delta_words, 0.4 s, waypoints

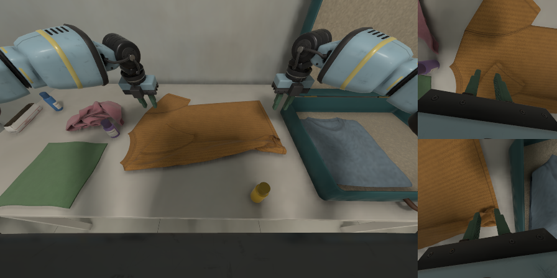R 281 349 441, 0 100 1, 100 0 -1, 30. L -240 356 461, -1 99 17, 100 1 0, 30. Base. Head 0 52. Camera 496, 0 78 62, 100 0 0

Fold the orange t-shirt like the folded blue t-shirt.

R up 18 away 11 tipaway 10 L left 13 up 18 away 6 tipaway 7 B500500500 E501500
